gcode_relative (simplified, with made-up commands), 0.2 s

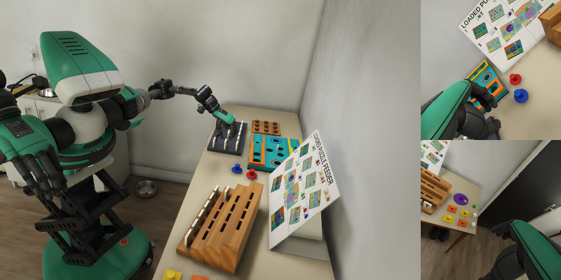R 438 -348 366, 0 0 -100, 100 0 0, 96, tips 15 -12 123, 21 106 124, 4 106 125, -13 107 122, -28 104 102. L 481 436 143, 5 9 -99, -96 -28 -8, 20, tips 15 -29 125, 23 -64 126, 6 -64 125, -10 -40 66, -21 -39 59. Base. Camera 972 -601 755, -42 77 -48, 86 51 7

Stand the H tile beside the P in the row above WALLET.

T2 G91 G1 X-23.8 Y41.7 Z-0.1 A0.1 B0.1 C0.6 S20.3
